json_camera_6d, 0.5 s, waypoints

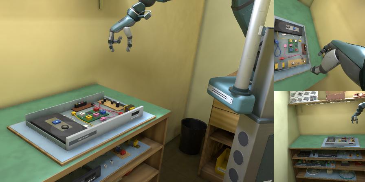R -73 -180 1128, -2 92 39, -99 3 -11, 33, tips 15 12 124, 16 77 125, 6 43 74. Base. Camera 490, 10 -94 -33
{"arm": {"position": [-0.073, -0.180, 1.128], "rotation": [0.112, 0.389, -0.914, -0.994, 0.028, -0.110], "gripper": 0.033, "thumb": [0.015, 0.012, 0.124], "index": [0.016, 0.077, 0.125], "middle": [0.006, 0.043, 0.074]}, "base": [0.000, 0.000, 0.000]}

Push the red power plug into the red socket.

{"arm": {"position": [-0.091, -0.091, 1.108], "rotation": [0.252, 0.425, -0.869, -0.967, 0.136, -0.214], "gripper": 0.016, "thumb": [0.016, 0.027, 0.122], "index": [0.017, 0.059, 0.123], "middle": [0.006, 0.043, 0.073]}, "base": [0.000, 0.000, 0.000]}
